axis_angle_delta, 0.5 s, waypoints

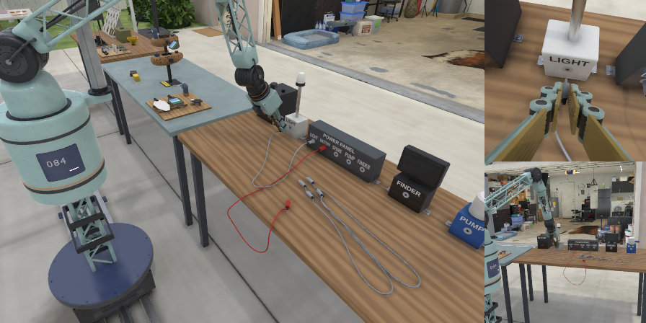R 288 883 68, -1 56 -83, 100 1 0, 11. Base. Camera 1209 24 742, -67 47 -57, 57 82 0

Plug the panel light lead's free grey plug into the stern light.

position: 0.0 0.5 -0.1; rotation: 0.70 -0.37 -0.61 0.3; gripper: 0.0
base: 0.0 0.0 0.1
